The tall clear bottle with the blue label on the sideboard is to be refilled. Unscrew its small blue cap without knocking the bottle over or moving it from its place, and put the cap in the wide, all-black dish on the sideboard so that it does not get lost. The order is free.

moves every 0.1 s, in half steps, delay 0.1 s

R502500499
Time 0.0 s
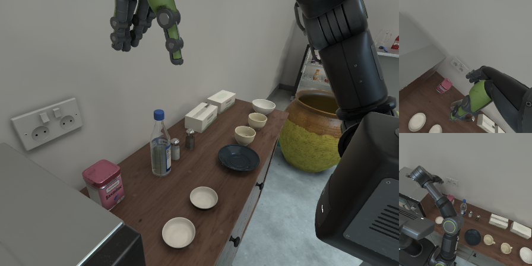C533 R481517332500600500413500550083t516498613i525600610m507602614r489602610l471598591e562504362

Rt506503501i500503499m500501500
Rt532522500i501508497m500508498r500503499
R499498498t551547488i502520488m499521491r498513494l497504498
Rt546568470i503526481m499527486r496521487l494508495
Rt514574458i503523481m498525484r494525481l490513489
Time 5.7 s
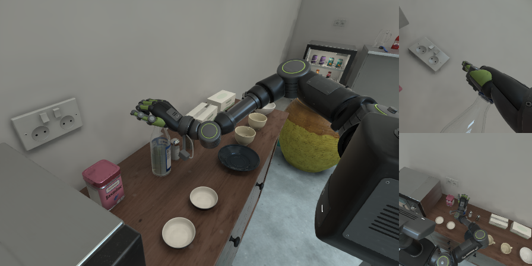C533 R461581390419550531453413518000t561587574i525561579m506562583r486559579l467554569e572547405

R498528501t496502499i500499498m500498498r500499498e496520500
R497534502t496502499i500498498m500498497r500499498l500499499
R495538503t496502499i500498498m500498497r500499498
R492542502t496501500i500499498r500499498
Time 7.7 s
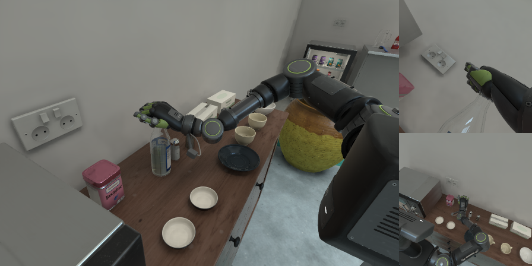C533 R461583388417552520448415509000t553590572i525555568m506556572r486555572l467553565e575547406

R492546502495496507500
R493546500495490507500i500500498
R494546497495482507500m500499497l500500499
R494544494494476506500i500500498
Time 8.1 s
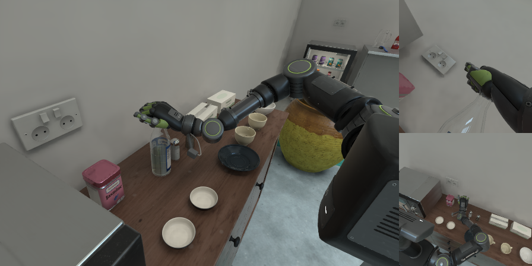C533 R461583388417552518448415508000t553590572i525555566m506556572r486555572l467553564e576547406

R494544494492474507500i500500498
R496544493492474507500
R496544493494476506500i500500498l500500499
hold
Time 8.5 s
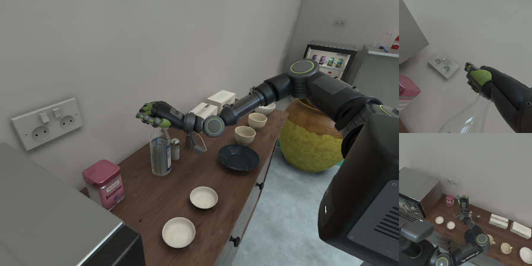C533 R462582387415552506448415500000t553590572i525555563m505556571r486555572l467553563e578547407

Ri500500498
Rl500500499
R493544500491496505500i500500498
hold
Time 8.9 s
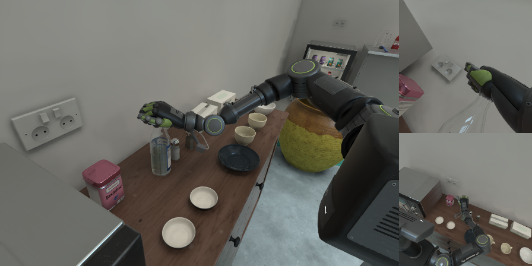C533 R462583386415552501448415497000t553590572i525555562m505556571r486555572l467554562e579547407

hold
Ri500500498l500500499
R495544499493492504500
R495544496493484504500
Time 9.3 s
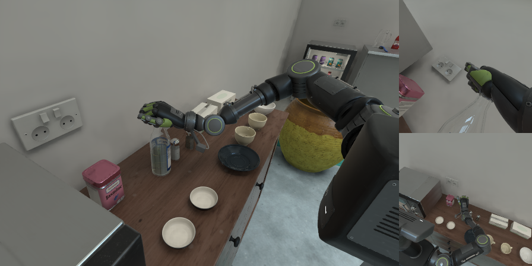C533 R462583386415552500448415497000t553590572i525554561m505556571r486555572l467554561e579547407

R495544496491480505500i500500498
hold
R495544499l499500499
R493544500i501500498
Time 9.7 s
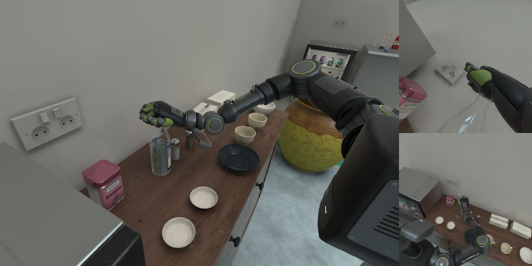C533 R462582385415552493449415492000t553590572i525553559m505556572r486555572l467554560e580547407

hold
R493544500493496504500l500500499
R495542496493486504500i500500498
R499542494491476505500
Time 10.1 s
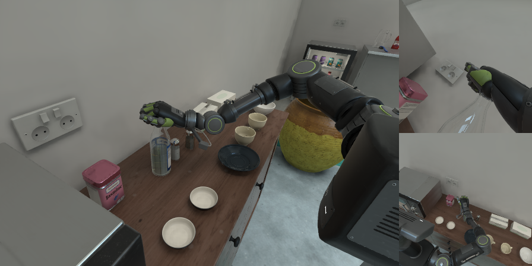C533 R462582385415552493449415492000t553590572i526552558m505556572r486555572l466554559e580547407

R502540492490470503500l500500499
R502540492492468502500i500500498
R502538492492466502500
R504538491490466503500l500500499
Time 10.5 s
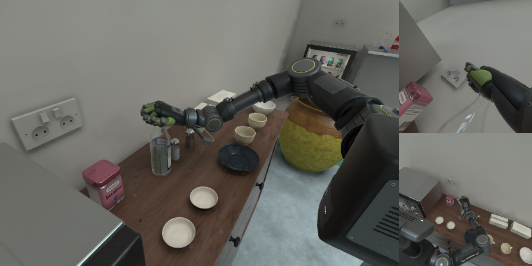C533 R464582383417552479451415483000t553590572i525551557m505556572r486555572l467554558e579546407

R502538492489468502500i500501498
R504536491491468501500
R505536493491468501500
R505534493492470502500e465528492
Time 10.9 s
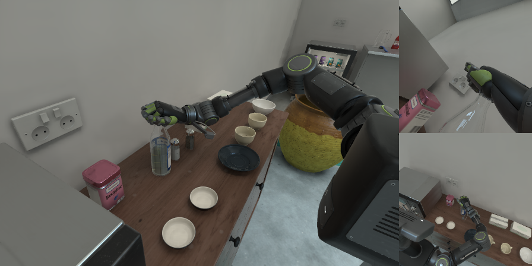C533 R465582382423552464454415475000t553590572i525551556m506556571r486555572l467554558e575543405

R501534495491480501500
R498534497489490502500
hold
hold
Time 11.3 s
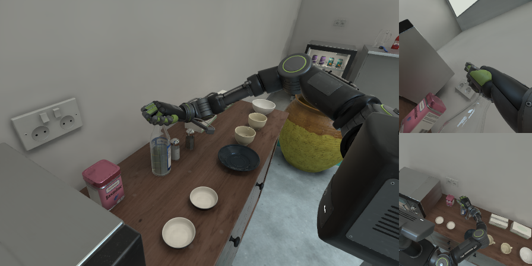C533 R467582380430552452459415467000t553590572i525551556m506556572r486555572l467554558e572543404

hold
Ri500500501m500500499r500499499l500499500
R495530496t502499500i500501510m500502506r500502503l500500505
R495524496t507497501i500508522m500507513r500503506l500501511
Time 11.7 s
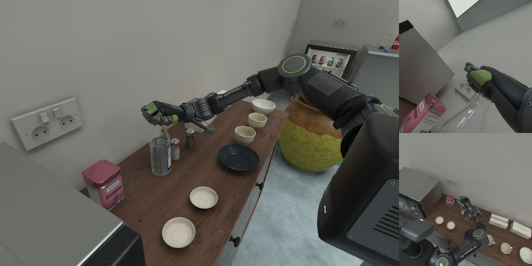C533 R467582380430552452459415467000t553590572i525551556m506556572r486555572l467553557e571543404

R497516495t507497501i500511524r500506510l500503513
R497508495r500505509l500502509
R498498497t503498501m500505505r500504505l500502505
R500488496i500505503
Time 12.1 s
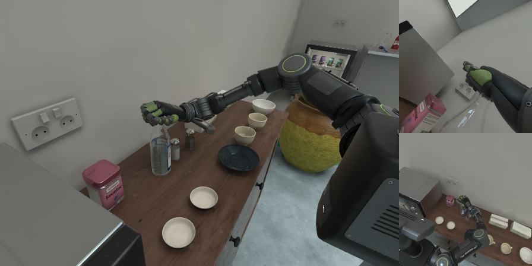C533 R467582380430552451459415468000t559588573i525559580m505562584r486560581l467555570e572543404

R500474496
R501456497t501500500
R502442499500502500500m500501500
R505434501504512491500
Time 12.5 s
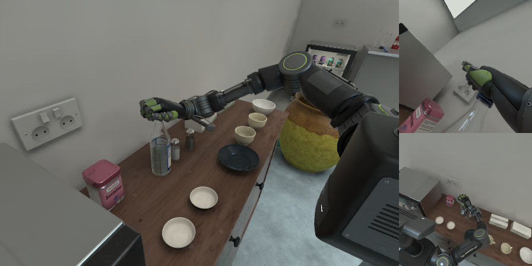C533 R467578380430550449459414471000t561587574i525564583m505565587r486562583l467556572e573541404

R507432505509522483500
R510440506510528478500e562450499
R510454506511530475500
R510466510513530474500
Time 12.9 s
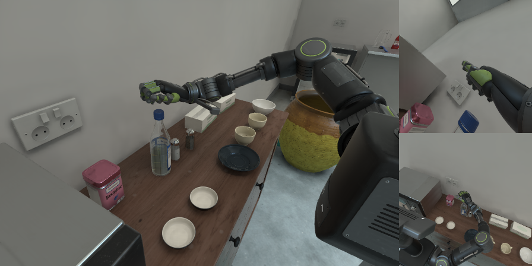C533 R468565382430559461447419473000t562587574i525564583m505566587r486562583l467556572e583531404

R510470513512530477500
R511476515511526480500
R512482514509520483500
R508490509506512490500
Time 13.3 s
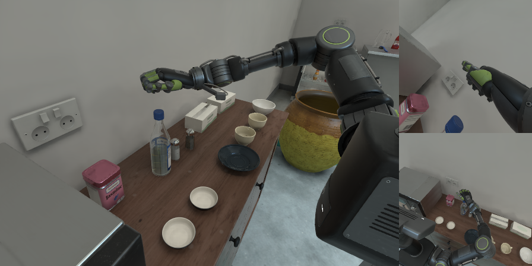C533 R470560385434573479430431480000t562587574i525564583m505566587r486562583l467556572e591523401

hold
hold
hold
hold
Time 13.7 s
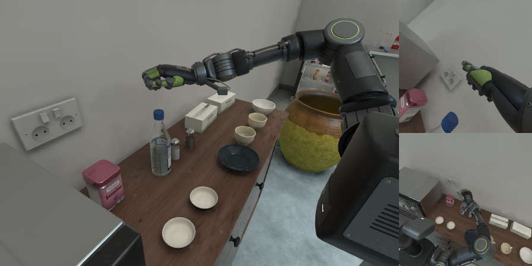C533 R471559387437576484426435482000t562587574i525564583m505566587r486562583l467556572e592520399

hold
hold
R501500497
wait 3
R496500498501504497500
R490500499501508495500
R481500499499512491500
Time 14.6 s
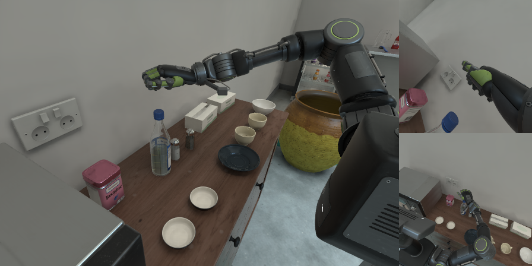C533 R471559387437576485426435483000t562587574i525564583m505566587r486562583l467556572e592520399

R473500502500518488500
R469500502499526487500
R465496504499532487500e474512503
R464492505497538488500e468508497
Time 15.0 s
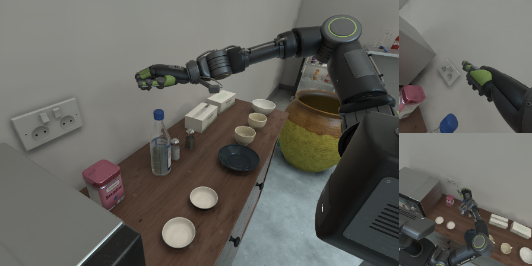C533 R466559387442581492420441492000t561587574i525564583m505566587r486562583l467556572e588519398

R464486502496542489500e463502492
R467482498494546490500e459506494
R473480497491550492500e457508493
R481480499490552494500e456510491
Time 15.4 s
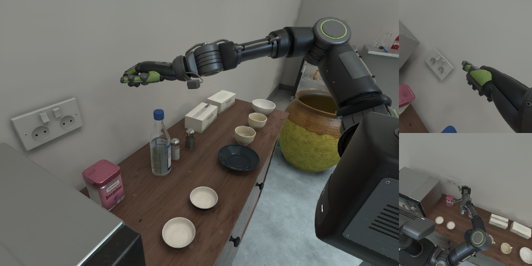C533 R459558389449586505416449517000t561587574i525564583m505566587r486562583l467556572e580520397

R494488501491554492500e456514491
R508498507491554489500e458518492
R520508507491554484500e461522493
R529512506490550483500e464522493
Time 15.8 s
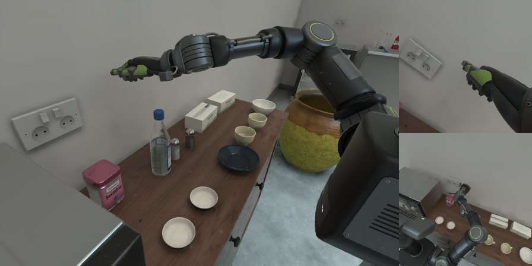C533 R458555390458589516426456550000t561587574i525564583m505566587r486562583l467556572e572522395

R537512504489546481500e466520494
R541514499491544480500e469522495
R542512497492538482500e474520494
R541510495493534483500e476518495
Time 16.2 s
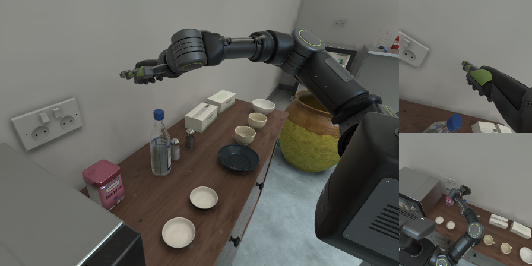C533 R465558391475595520442469576000t561587574i525564583m505566587r486562583l467556572e565527394

R538506494494528485500e481514495
R530506492496520486500e485512495
R519504493497512490500e491508496
R511502496500508496500e495504499
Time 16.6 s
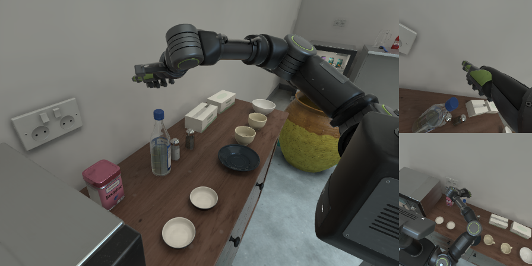C533 R473560391488597519456478587000t561587574i525564583m505566587r486562583l467556572e561530393

hold
hold
hold
Rt501499500i500500502
Rt508486509i499503512m500501505r500499499
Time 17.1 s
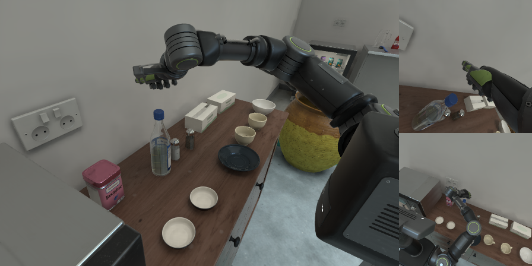C533 R474560390491598519459479589000t561587574i525564583m505566587r486562583l467556572e561530393

Rt506461526i500514524m500509517r500496497l501498498
Rt486438537i500530524m501524524r501488489l502494495
Rt452426532i501530514m501532520r502485486l505491491
Rt454446518m501524510r501490487l506491489
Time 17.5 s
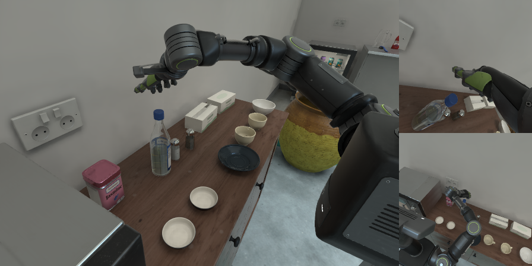C533 R474561390491598519459479589006t568555597i525579608m506575604r486557579l468553570e561530393

Rt464468503r501496492l505494491
Rt485486498i500503499m500506500r500499495l503497494
Rt492494498r500499497
R501502497499502498500t496502499i500496501m500495500r500499498
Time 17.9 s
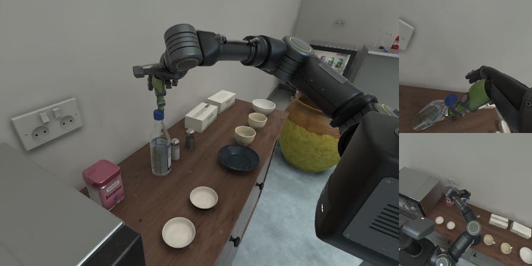C533 R474560390491598519459479589082t520501614i526598610m506600614r488547566l473544559e561530393

R501510497497506499500t498509499i500491502m500488500
R499520498495514499500t499510500i500488503m500488500
R499526498490524499500t500510500i500487502m500488500
R497528499487530498500t500511500i500494501m500489500
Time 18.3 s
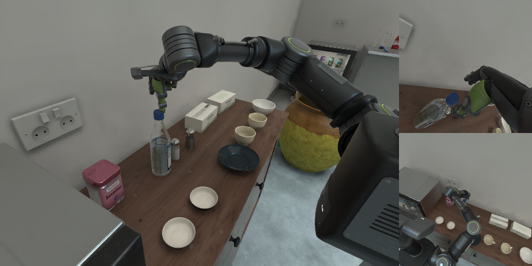C533 R474563390492598517462481591067t516506614i525588613m506591614r488546564l474544558e559531392

R499526498486534496500t500510500i500495501m500495500
R499522498486534496500t500504500i501500500e474496471
R499518498487534498500t500504499i500495500m500496499r500500499e478490469
R500514500488532500500t500499500i500501500m500499500e480488470
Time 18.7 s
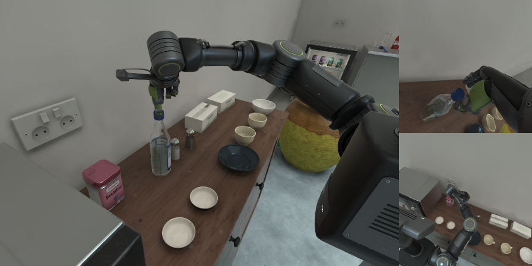C533 R474568390498600509483491598049t516517614i525581614m506583614r488546564l474544558e554532388

R502514499489526497500t500502500e482492473
R500510500492520498500t500512498i500497500m500495500r500500499l500500499e487492477
R500506500495514499500t500501500i500501500m501500500r500500501l499500500e491494484
R502504499496510500500t499500500i500499500m501500500r500500501l500500501
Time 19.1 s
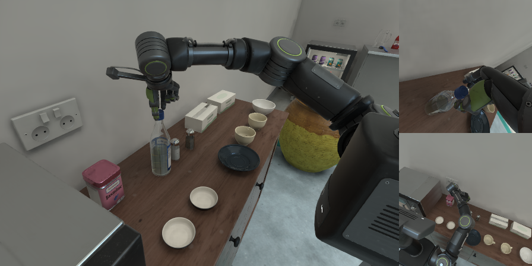C533 R473571390500600502502498600044t516520613i526581614m506580614r488546563l474544558e550530382

Rt500496501i500501500m500502500l500500501
R501500497500502500500
hold
hold
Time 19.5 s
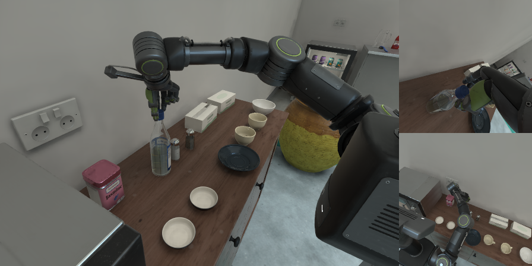C533 R473572391500600500507500600044t516520614i526580614m507580614r488546564l474544559e550530381

hold
hold
R503498498
R504498500
hold
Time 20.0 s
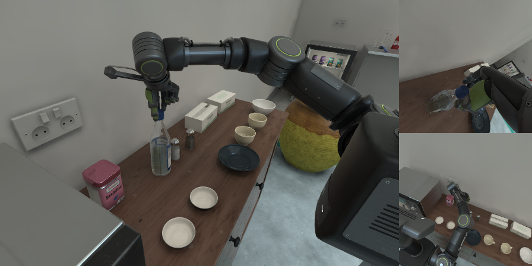C533 R473572391500600500507500600044t516520614i526580614m507580614r488546564l474544559e549530381

hold
hold
R499500498t500505500i500496500m500496500
R499502498t500506499i500499500m500498500l500500499
R500502500t501516496i500494500m500494499r500500498l500500498
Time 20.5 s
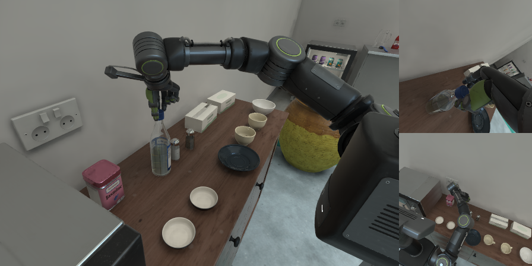C533 R473572391500600500507500600040t516522614i525578614m507579614r488546564l474544559e550530381

Rt500504500i500498500m500497500r501500500l500500499
Rt500506501i500493500m500492501
Rt499493501i500491499m500490500r500500501l500500501
Rt500501500i500499500m500499500
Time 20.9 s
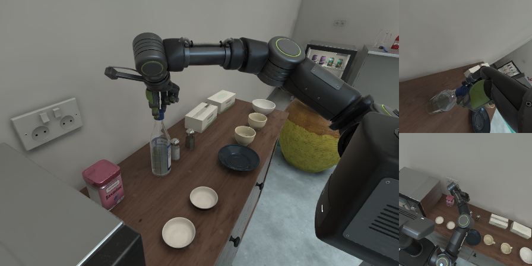C533 R473573391500600500507500600028t516529613i526573614m507573615r488546564l474544557e550530381

Rt501513496i499499500m500497498r500500498l500500499
Rt503527490i499496500m500494497l501500498
Rt504528488i499489498m500488495r500500497
Rt503524490i499487498m499486495l501500498
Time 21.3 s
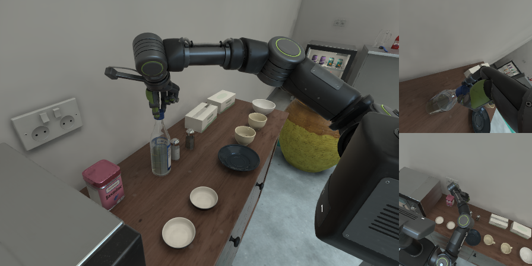C533 R473573391500600500507500600023t516533612i525573614m507573614r488546562l474544556e550530381

Rt504525489i499485497m499483494r500500498
Rr500500498l500500498
Rm500484495r500500498l500500498
Rt504524490i498489498m500487496r500500498
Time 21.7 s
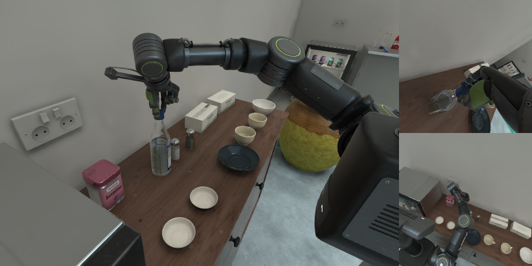C533 R473573391500600500507500600022t516532612i526570614m506571614r488546560l475544554e550530381

Rt503518493i498492499m500490497r500500498l500500498
Rr500500498
R501500497r500500498
R501504497l500501499
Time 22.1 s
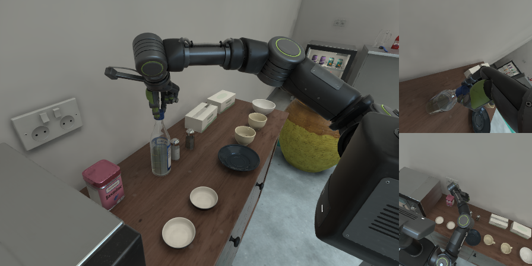C533 R473573391500600500507500600023t516531612i525571614m506571614r488546557l475544552e550530381

R502508499
R502514499t503521493m500489497r500501499
R502518499t504523491i499490498m500488496
R500522500499498498500t504526489i499488498m500487496l500501499
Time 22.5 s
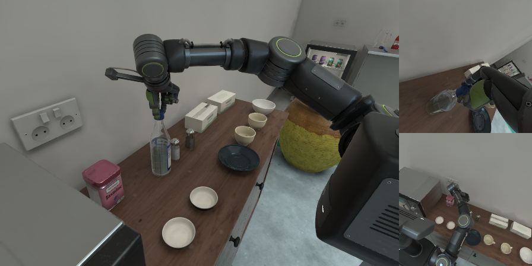C533 R473573391499600500507500600023t516531612i525570614m506571614r488547556l474545551e550530382

R500522500499484498500t504527488m500486495r500501499
R500522500499466498500i499487497
R501520502499444498500t504528488i499488498m500487496
R501520502498428497500
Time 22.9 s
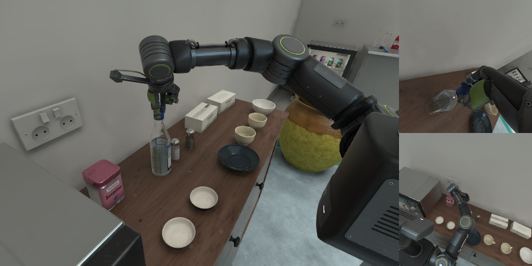C533 R474574391499600501492499600022t516532612i526570614m506571613r488548555l474546551e552529384

R501522502498416497500e563508561
R499522503499408498500e568520562
R501522502499404498500e568526558
R501522502501404497500e560530548
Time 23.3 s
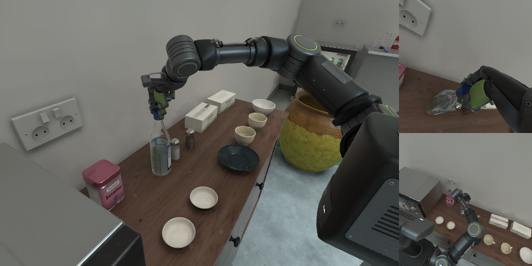C533 R474573391499600500439499579022t516532612i526571614m506571614r488548555l474546550e564529395

R498522501500406496500e551536540
R498522501500404496500e540540533
R499522503499404498500e526542524
R499522503499404498500e512538516
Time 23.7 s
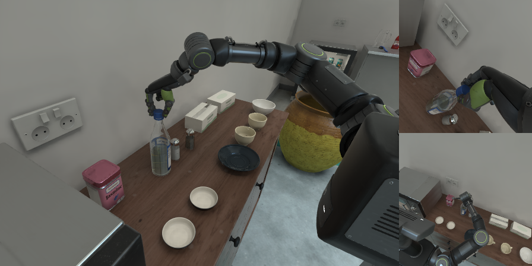C533 R474573391499600501403499525022t516532612i526571614m506571614r488548555l474546550e574535402

R498524501499406498500e491540508
R497524502501406497500e474538499
R497524502501412497500e457534490
R498524501501420497500e446526483
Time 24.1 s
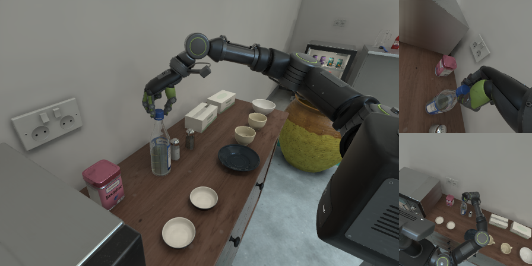C533 R474573392499600500407499463022t516533612i526571614m506571614r488548555l474546550e573541404

R497524499501436497500
R497522499501452497500t503521492i498491499m500490497
R497516499500474496500t501507498i499497500m500496499
R499508498t500499500i500501500m500501500
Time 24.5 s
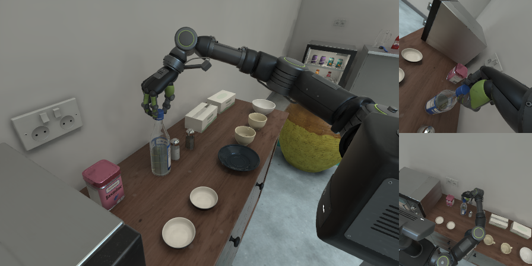C533 R474573392498600500428499430022t516532612i526571614m506571614r488548555l474546550e564544400

R499504498t500499500
R499500498t500499500i500502500m500502500
R501496497t500499500i500503500m500503500
R501496497t500495500i500507500m500506500r500500501l500500501
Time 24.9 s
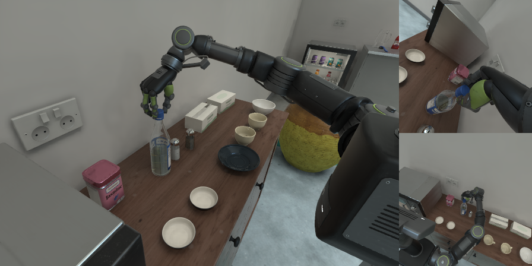C533 R474573392500600500430500429027t517529613i526572614m506573614r488548555l474546550e562543399

R501494497t499489500i500512499m500509500l500498502
R501492497500502500500i500512500m501506501r500499505l500499503
R501492497500516500500t500494501i500507500r500499503l500499505
R502496496500536500500i500502500r500499506
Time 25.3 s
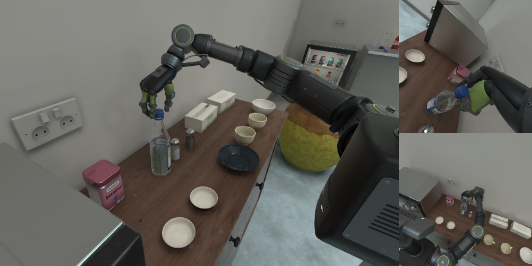C533 R474572392500600500429500430045t516520613i526581614m507581614r488547558l474544553e562543399

R502498496501560502500m500501500l500500504
R502498496501578502500r500500504e556486525
R502498496500590500500l500500502
R501498495500598500500
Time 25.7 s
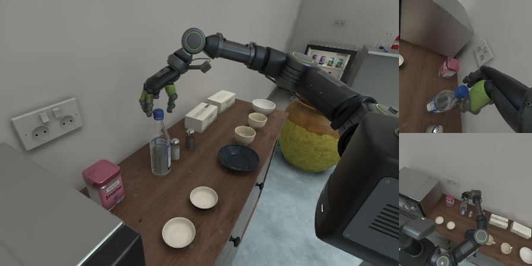C533 R474572392500600500406500467047t516519614i526582614m507582614r488546563l474544557e571541403

R500498493500600500500e515462494
R499498494498602501500
R500498496498604501500e474466476
R498498497500604500500
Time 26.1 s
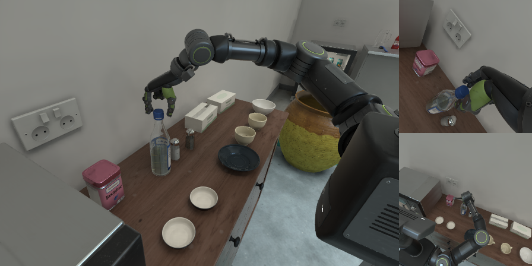C533 R474572391500600500406500534047t516519614i526581614m507582614r488547564l474544558e575534402

R498498497502602499500
R498498497502602499500e432474447
R500498496500596500500
R500500496500586500500
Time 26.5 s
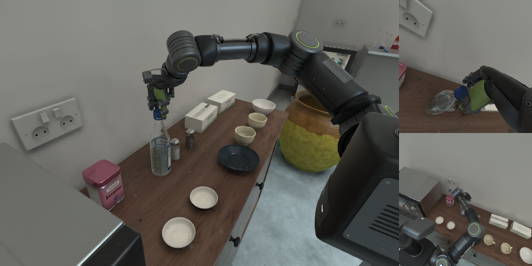C533 R474572391500600500450500587047t516519614i526581614m507582614r488547564l474544558e565527394

R500500496502568499500
R501500495502548499500
R502500496500528500500
Re490508494
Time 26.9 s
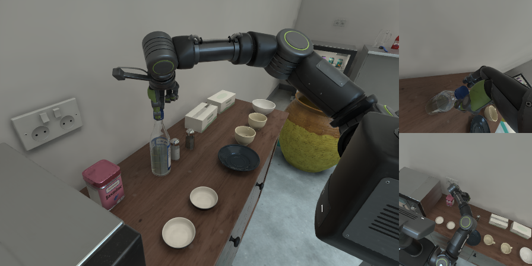C533 R473572391500600500491500600047t516519614i526581614m507582614r488547564l474544558e554526384

hold
hold
R501498497
Rt500506500i500495500m500495500
R501502497
